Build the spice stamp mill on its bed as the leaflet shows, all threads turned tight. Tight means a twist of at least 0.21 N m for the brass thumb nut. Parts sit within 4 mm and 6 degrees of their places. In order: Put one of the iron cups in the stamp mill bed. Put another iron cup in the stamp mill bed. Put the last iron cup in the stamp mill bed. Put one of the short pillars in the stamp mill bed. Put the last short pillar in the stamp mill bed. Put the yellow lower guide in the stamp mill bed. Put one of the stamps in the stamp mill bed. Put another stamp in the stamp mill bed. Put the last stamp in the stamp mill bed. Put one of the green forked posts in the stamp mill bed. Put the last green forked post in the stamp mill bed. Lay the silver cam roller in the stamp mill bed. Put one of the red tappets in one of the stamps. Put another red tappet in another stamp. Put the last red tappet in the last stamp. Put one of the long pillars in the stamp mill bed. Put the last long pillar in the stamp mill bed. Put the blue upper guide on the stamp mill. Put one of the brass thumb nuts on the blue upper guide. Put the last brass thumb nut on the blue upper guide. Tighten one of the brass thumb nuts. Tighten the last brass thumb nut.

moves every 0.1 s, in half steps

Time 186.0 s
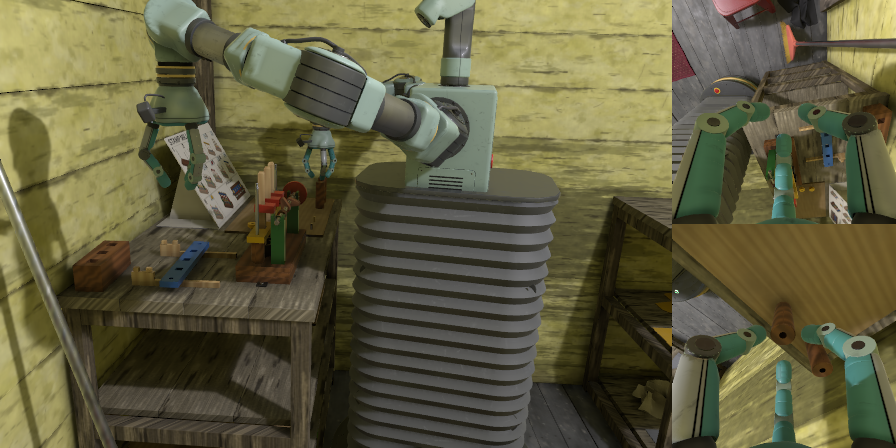C517 R489595703500600500479500598042t500471646i525514647m475514647e559525705 L438551471500600500404500473034t500525646i522487646m478487647e497511437

R499534496
R501540496
R502532498t500504500i496498500m504498500
R502518498i495498500
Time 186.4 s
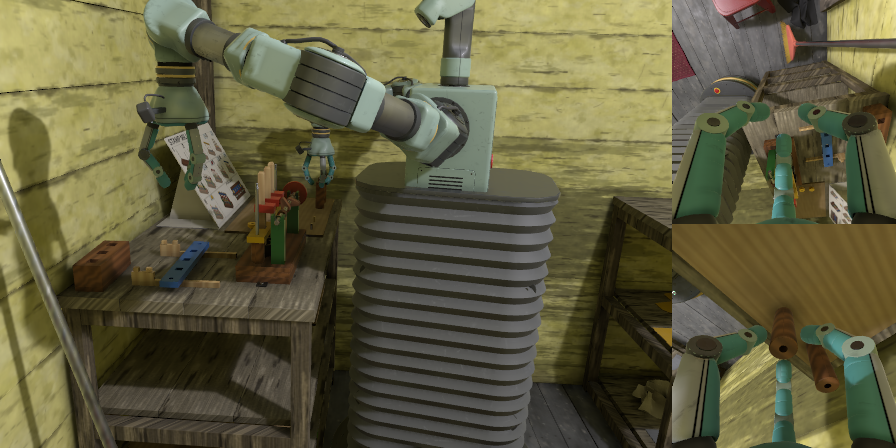C517 R489601703500600500479500598038t500473646i523513647m476514647e558527705 L437551471500600500404500473034t500525646i522487646m478487647e497511437

Rt500504500i495497500m504498500
R502502500t500504500i495497500m504498500
Rt500504500i495497500m504498500
Rt500504500i495497500m504498500
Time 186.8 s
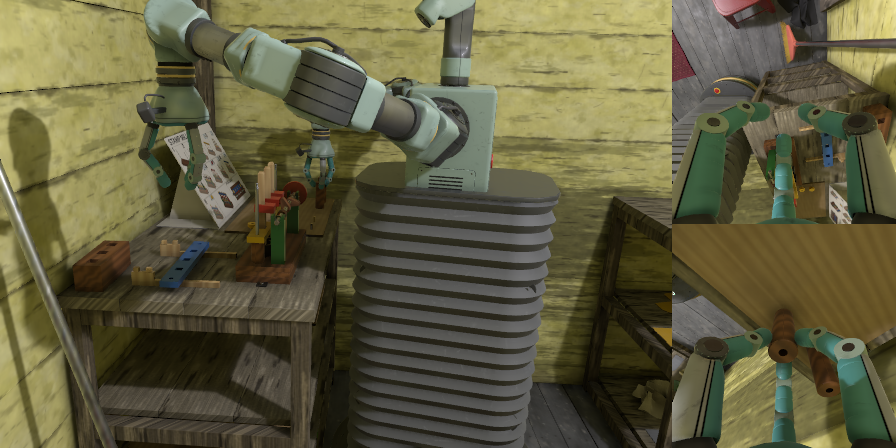C517 R489602703500600500479500598027t500478646i518510647m481511647e558528705 L438551471500600500404500473034t500525646i522487646m478487647e497511437

Rt500504500i495497500m504497500
Rt500502499i496498498m503498498
Rt500507497i490494495m510494495
Rt500512494i484490490m516491491
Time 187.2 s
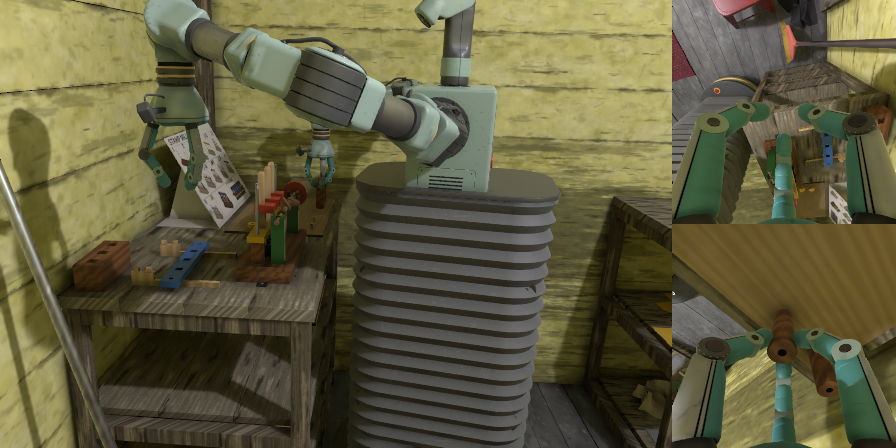C517 R489602703500600500479500598024t500479646i516509647m482510646e558528705 L438551471500600500404500473034t500525646i522487646m478487647e497511437

Rt500514494i483490490m517490491
Rt500514494
hold
Ri485490491
R502490498
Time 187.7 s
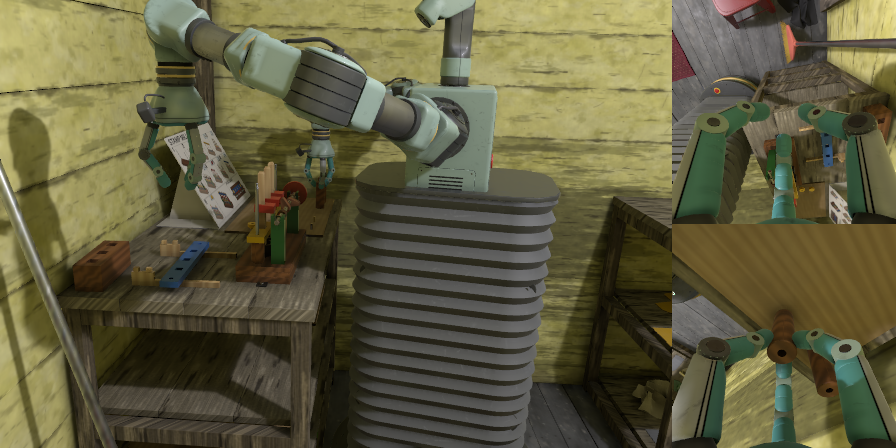C517 R489602703500600500479500598023t500479646i515509646m483510646e558528705 L438551471500600500404500473034t500525646i522487646m478487647e497511437

R502462498
R501428492
R494398465
R486386431e480446489
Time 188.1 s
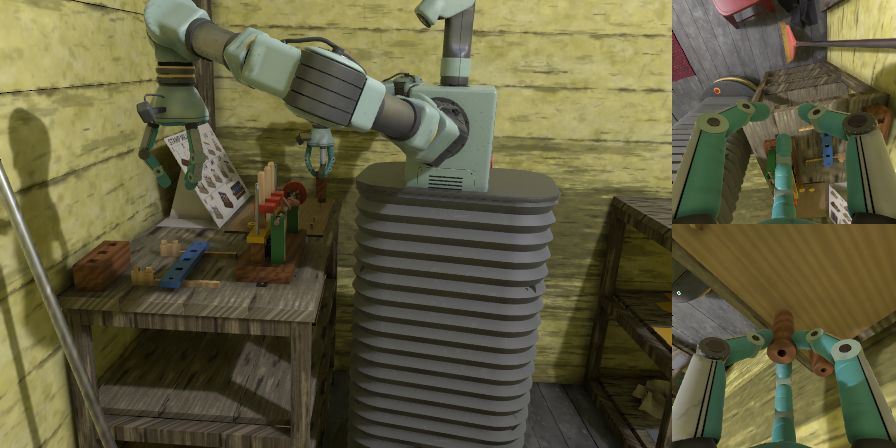C517 R488590700500600500480500598023t500479646i515509646m483510646e559524705 L438551471500600500404500473034t500525646i522487646m478487647e497511437

R478390396
R474404377
R474418363
R471428359i485489491
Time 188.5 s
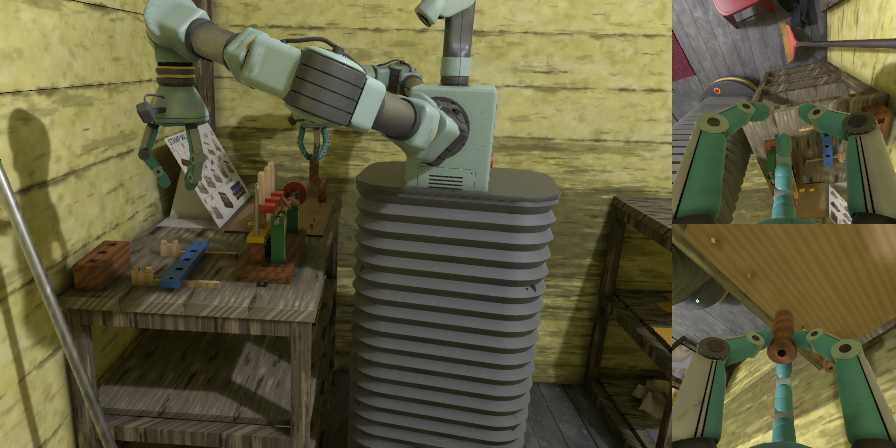C517 R483574678500600500479500598023t500479646i515509646m483510646e552515702 L437551471500600500404500473034t500525646i522487646m478487647e497511437

R472432357
R471432357
R472432357500502500500
R471432357
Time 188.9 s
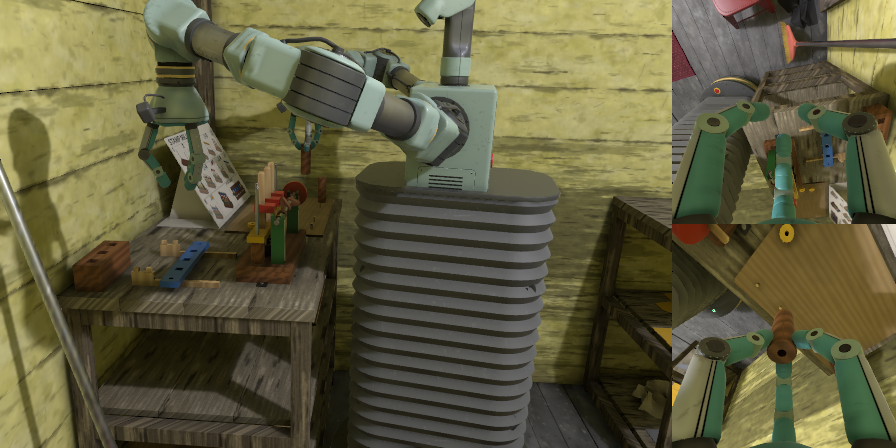C517 R478562653500600501480499598023t500479646i515509646m483510646e538507694 L437551471500600500404500473034t500525646i522487646m478487647e497511437

R472434357
R471434357
R471434357
R471434357
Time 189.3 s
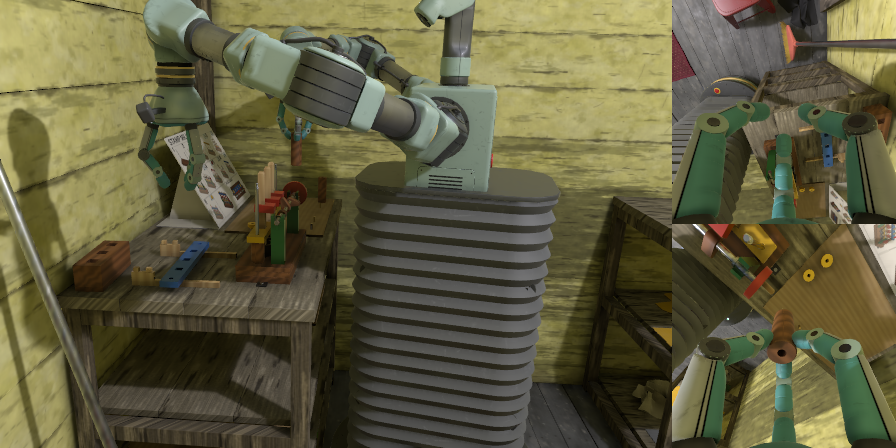C517 R472551628500600501480499598023t500479646i515509646m483510646e522498681 L437551471500600500404500473034t500525646i522487646m478487647e497511437

R471434357
R471434359i486488491m515491492
R473434359
R473434359
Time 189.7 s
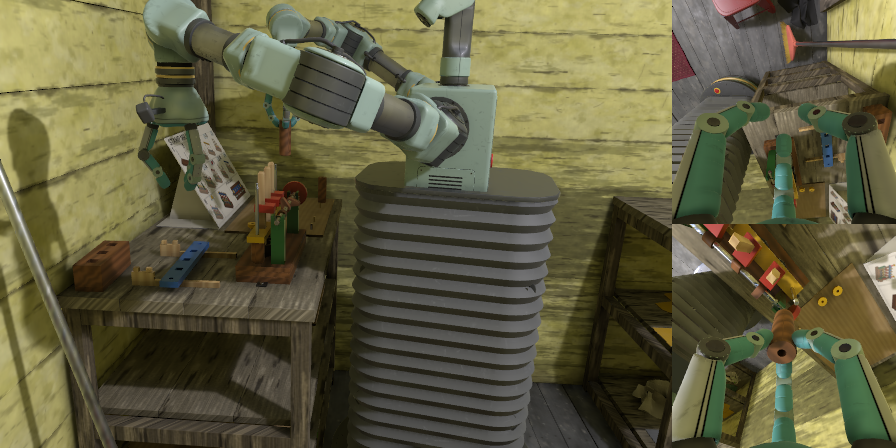C517 R467540603500600501480499598023t500479646i515508646m483510646e510489662 L437551470500600500404500473034t500525646i522487646m478487647e497511437

R472434357
R471434357
R472442355
R472452355
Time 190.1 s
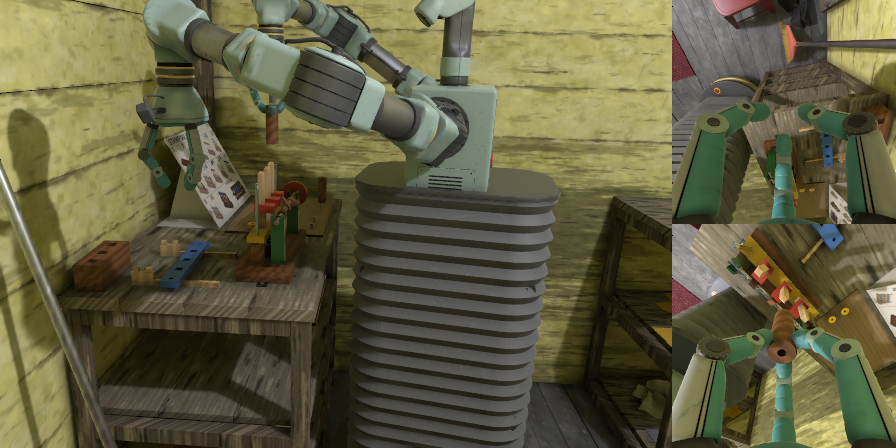C517 R462529577500600501480500598023t500479646i516508646m483510646e503482637 L437551470500600500404500473034t500525646i522487646m478487647e497511437

R475480358
R479510370
R487554391
R491588416t500514493m514490492
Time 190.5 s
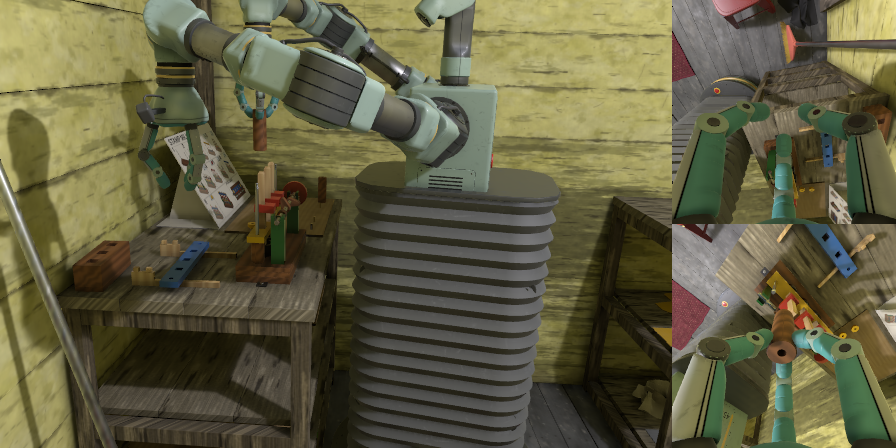C517 R458533554500600501480499598023t500479646i516508646m483510646e499483613 L437551470500600500404500473034t500525646i522487646m478487647e497511437

R497596448
R501584473498502500500
R504550489
hold
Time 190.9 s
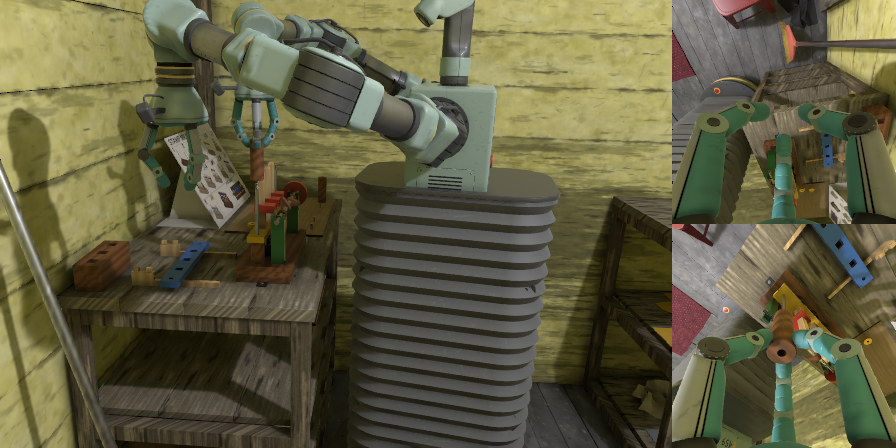C517 R457546549501600500481500598023t500479646i515508646m483510646e493492609 L437551471500600500404500473034t500525646i522487646m478487647e497511437

hold
hold
hold
R503498504
hold
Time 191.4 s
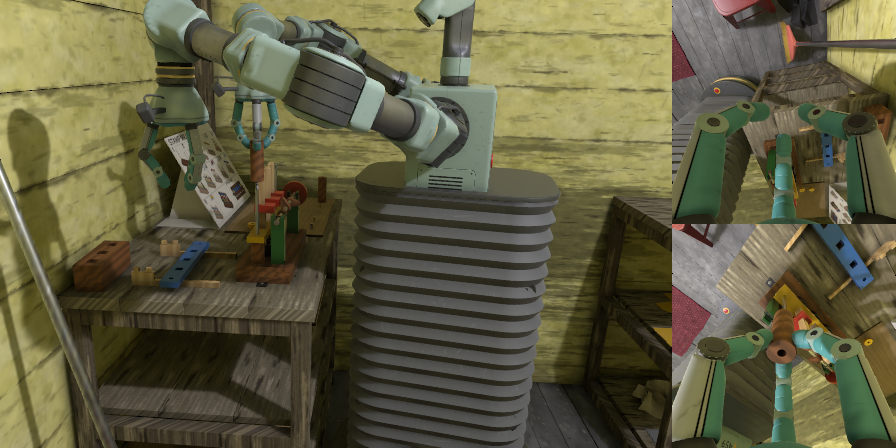C517 R457547548500600500481500598023t500479646i515508646m483510646e493492609 L437551470500600500404500473034t500525646i522487646m478487647e497511437

R503498506
R501500506496500501500
R499504506
R501508506
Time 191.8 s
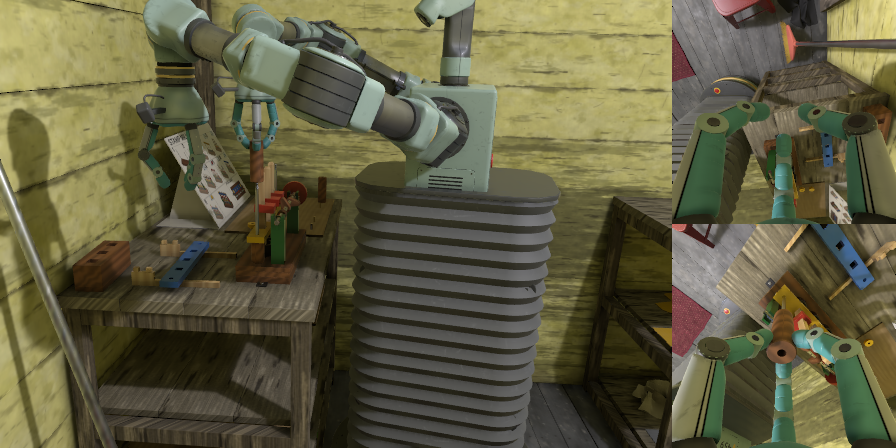C517 R457547549500600499481501598023t500479646i515508646m483510646e493493611 L437551470500600500404500473034t500525646i522487646m478487647e497511437

R503510504
R504510501
R504510501
R502512502
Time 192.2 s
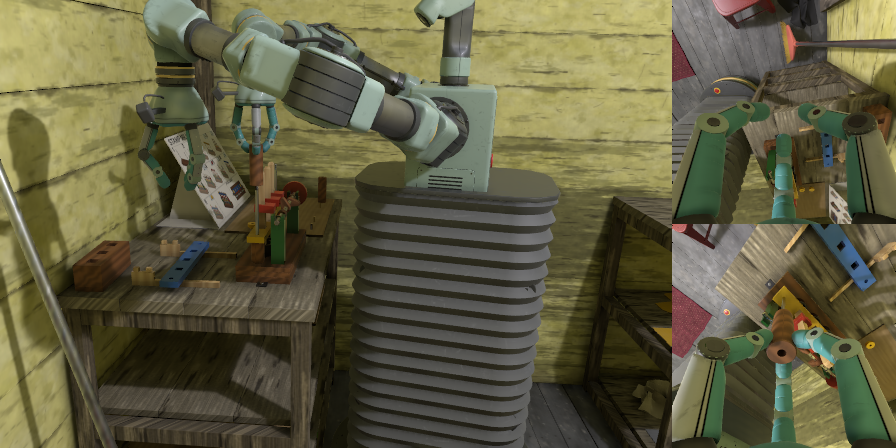C517 R457549549500600498481502598023t500479646i515508646m483510646e492494612 L437551470500600500404500473034t500525646i522487646m478487647e497511437

R503512504
R503512504m514489492
R504512501
R504510501
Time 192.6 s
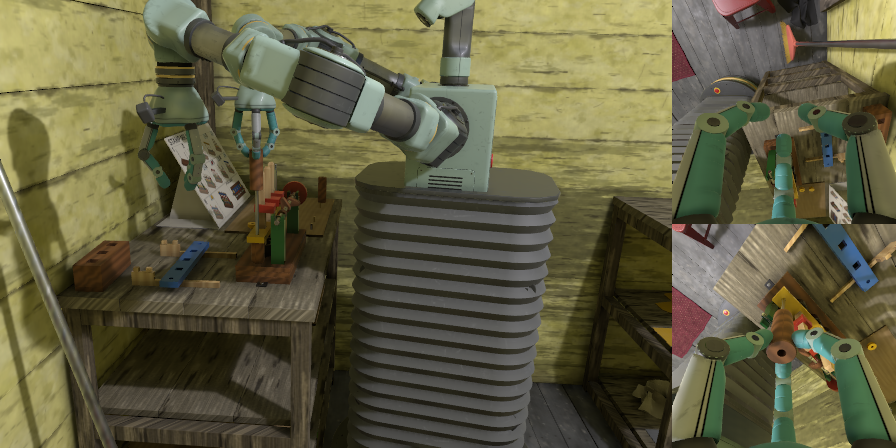C517 R457552549500600498481502598023t500479646i515508646m483509646e491496612 L437551470500600500404500473034t500525646i522487646m478487647e497511437

R504506501
R502498502
hold
R502498502
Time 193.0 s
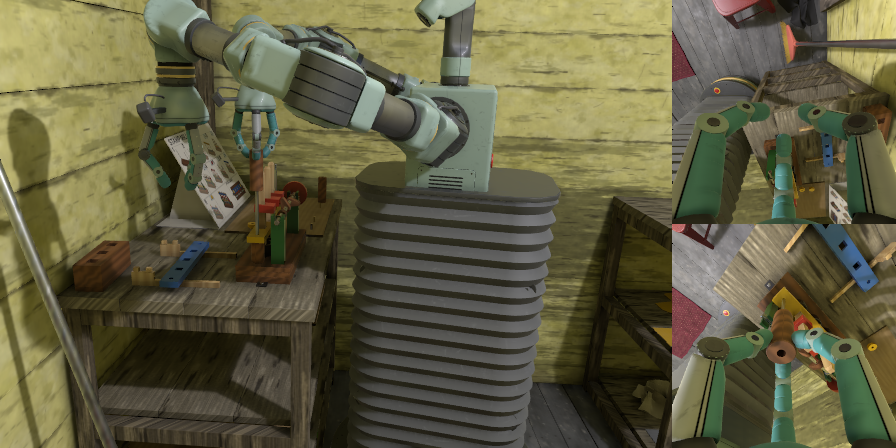C517 R457552549500600498481502598023t500479646i515508646m483509646e491496612 L438551470500600500404500473034t500525646i522487646m478487647e497511437

hold
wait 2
Ri487488492
R502496502
R502492502
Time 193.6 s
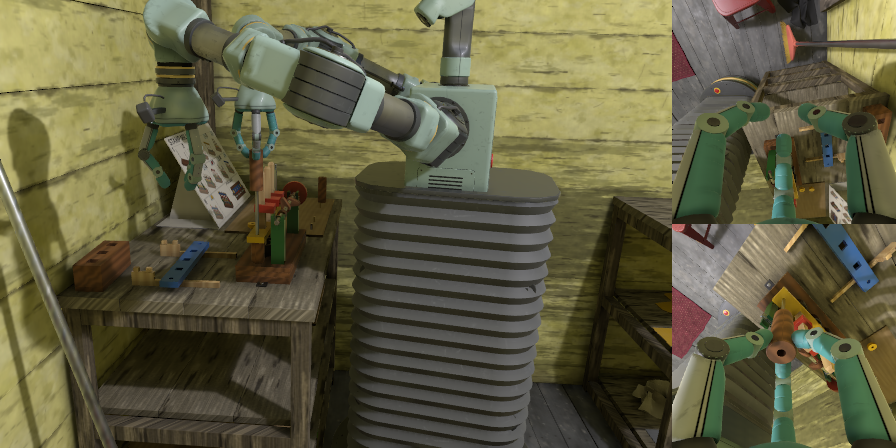C517 R457552549500600498481502598023t500479646i515508646m483509646e491496612 L437551470500600500404500473034t500525646i522487646m478487647e497511437

R504494501
R506496501
R506502501
R504506501
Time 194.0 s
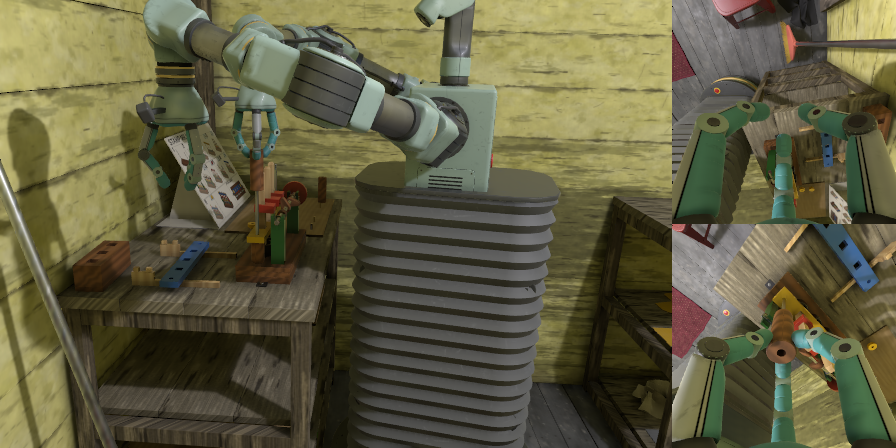C517 R457552549500600498481502598023t500479646i516508646m483509646e491495612 L437551470500600500404500473034t500525646i522487646m478487647e497511437

R502508502
hold
hold
hold
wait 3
